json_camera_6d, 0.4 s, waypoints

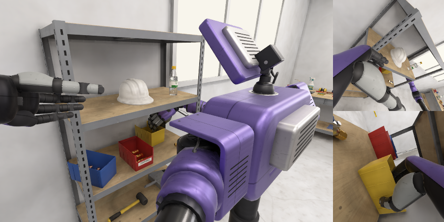R -98 158 1572, -60 74 32, -46 1 -89, 49, tips 26 43 218, 36 118 219, 8 119 219, -22 120 213, -48 123 191. L -256 -61 556, 78 -3 63, 63 2 -78, 168, tips 26 19 216, 37 -183 218, 7 -183 219, -22 -184 213, -49 -181 180. Camera 1701, 1 -94 -33
{"right": {"position": [-0.098, 0.158, 1.572], "rotation": [0.655, 0.678, -0.334, -0.462, 0.009, -0.887], "gripper": 0.049, "thumb": [0.026, 0.043, 0.218], "index": [0.036, 0.118, 0.219], "middle": [0.008, 0.119, 0.219], "ring": [-0.022, 0.120, 0.213], "little": [-0.048, 0.123, 0.191]}, "left": {"position": [-0.256, -0.061, 0.556], "rotation": [-0.015, -0.999, -0.034, 0.629, 0.017, -0.777], "gripper": 0.168, "thumb": [0.026, 0.019, 0.216], "index": [0.037, -0.183, 0.218], "middle": [0.007, -0.183, 0.219], "ring": [-0.022, -0.184, 0.213], "little": [-0.049, -0.181, 0.180]}}

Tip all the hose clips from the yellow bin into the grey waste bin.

{"right": {"position": [-0.098, 0.170, 1.576], "rotation": [0.655, 0.681, -0.328, -0.464, 0.019, -0.886], "gripper": 0.037, "thumb": [0.026, 0.053, 0.216], "index": [0.036, 0.112, 0.218], "middle": [0.007, 0.113, 0.218], "ring": [-0.022, 0.116, 0.213], "little": [-0.048, 0.120, 0.191]}, "left": {"position": [-0.256, -0.061, 0.556], "rotation": [-0.015, -0.999, -0.034, 0.629, 0.017, -0.777], "gripper": 0.168, "thumb": [0.026, 0.019, 0.216], "index": [0.037, -0.182, 0.218], "middle": [0.007, -0.183, 0.219], "ring": [-0.022, -0.184, 0.213], "little": [-0.049, -0.181, 0.180]}}
